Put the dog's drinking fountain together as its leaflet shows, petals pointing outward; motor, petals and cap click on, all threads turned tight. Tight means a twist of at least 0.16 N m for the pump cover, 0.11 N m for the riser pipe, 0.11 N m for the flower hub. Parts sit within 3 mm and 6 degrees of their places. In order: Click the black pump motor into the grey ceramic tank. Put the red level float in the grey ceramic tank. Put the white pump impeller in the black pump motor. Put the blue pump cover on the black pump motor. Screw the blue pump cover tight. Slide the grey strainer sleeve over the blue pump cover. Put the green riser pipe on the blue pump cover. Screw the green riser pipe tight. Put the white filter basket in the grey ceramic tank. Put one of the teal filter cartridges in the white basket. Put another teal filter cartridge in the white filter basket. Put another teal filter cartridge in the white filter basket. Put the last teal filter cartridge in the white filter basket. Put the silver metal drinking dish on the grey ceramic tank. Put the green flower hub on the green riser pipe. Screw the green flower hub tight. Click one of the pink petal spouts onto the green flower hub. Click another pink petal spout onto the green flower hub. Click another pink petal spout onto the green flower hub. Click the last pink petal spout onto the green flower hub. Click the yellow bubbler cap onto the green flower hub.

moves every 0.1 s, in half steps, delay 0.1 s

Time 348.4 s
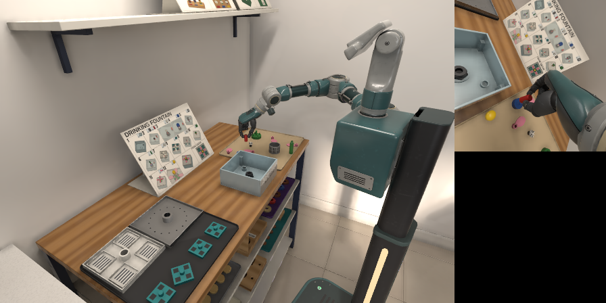C528 R515633529494599511401495489004t516534624i516561625m507544567r490541559l478541553e621582549

R490536406502472501500
R494566430500478500500t500505499i500494498
R495584452500486500500
R498578474500492502500
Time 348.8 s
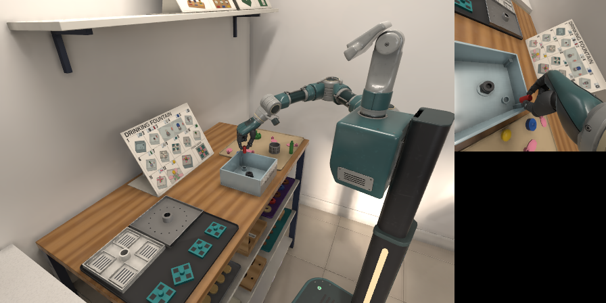C528 R513638511491599511405495471004t516534624i516561625m507544567r490541559l478541553e614586548

R501558487e496526499
R503528495
R501508498
hold
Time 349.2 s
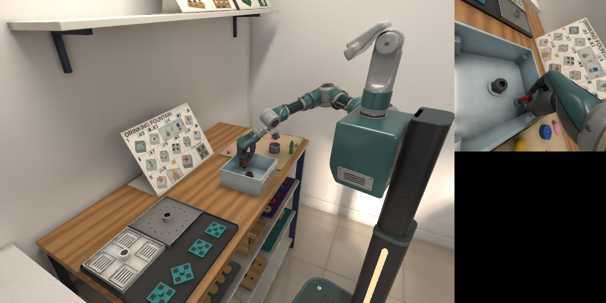C528 R513653507490599511406494466004t516533625i516561625m507544567r490541559l478541553e612592548

R500500498
hold
hold
hold
R500500498
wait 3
R500506498
R500512498498500500500
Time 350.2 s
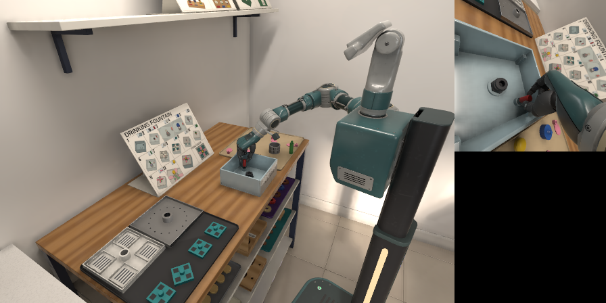C528 R512653507490599511406494466004t516533625i516561625m507544567r490541559l478541553e612592548

R500516498
R501514498
hold
hold
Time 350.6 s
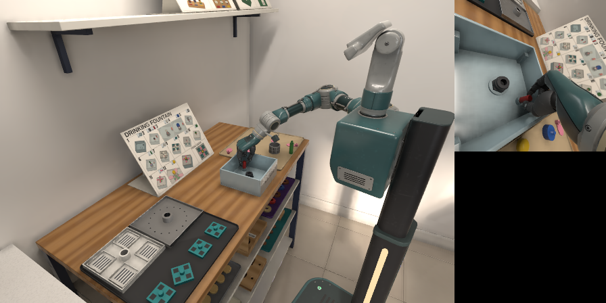C528 R512656507490599510406494466004t516533625i516561625m507544567r490541559l478541553e612594548

hold
R500506498
R500510498
R501512498
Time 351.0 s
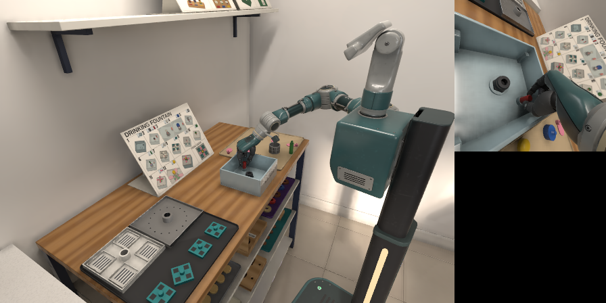C528 R512657507490599510406493466004t516533625i516561625m507544567r490541559l478541553e612594548

R501512496t500506498i501495499
hold
hold
hold
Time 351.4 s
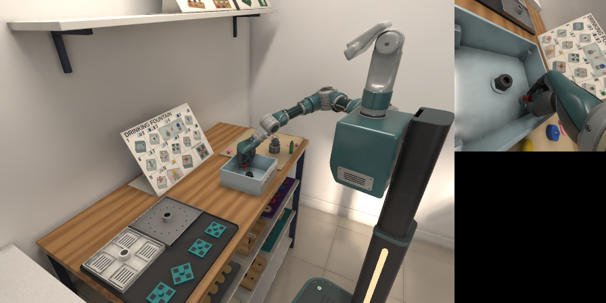C528 R512659507490599509406494466004t516534624i516561625m507544567r490541559l478541553e612596548

R500498498t500503499i500497499
Rt500500501i499500500
Rt500499500i500501500
Rt500499500i500502500
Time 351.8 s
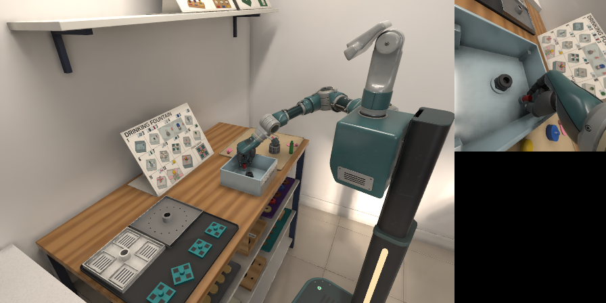C528 R512659507490599510406494466005t515533624i515562625m507544567r490541559l478541553e612596548

Rt500498500i500502500
Rt500497500i500503500
Ri500502500
R500492498
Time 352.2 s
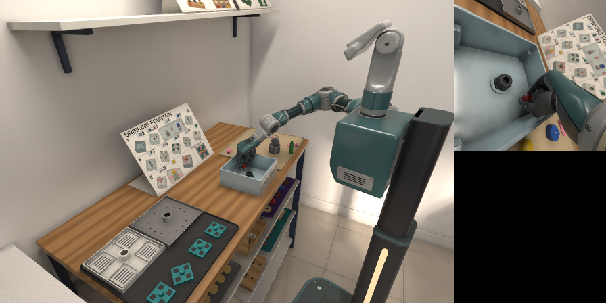C528 R512659507490599510406494466008t515531625i515564626m507544567r490541559l478541553e612596548

R499472496
R501450496t500499500m500500502r500500502l500500502
R501430496m500500505r500499504
R500420498m500500505r500499505
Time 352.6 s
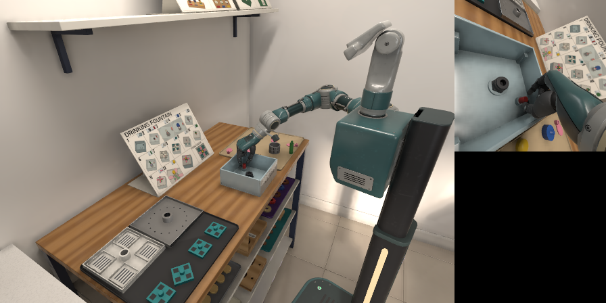C528 R512654507490599510406493466010t515529625i516565626m507544567r490541560l478541554e613593548

R500432498m500500505r500499504l500500502e502462500
R499454496m500500502e504472501
R499476496498500500500m500500502r500500502e502486500
Rl501500502e504498501
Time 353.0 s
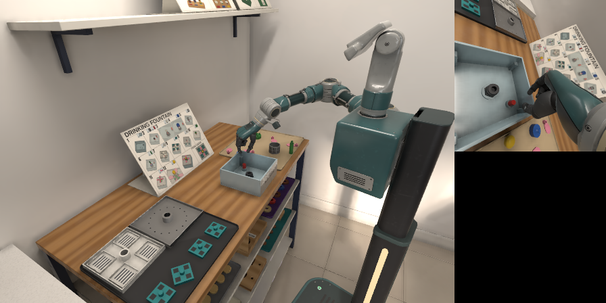C528 R512640507490599510406494466011t515529625i516566626m507543573r490540565l478540557e613586548

R501500498
hold
Rt500499500l500499501
Rt500494501i500507501m499500505
Rt500482502i500518502m498506525
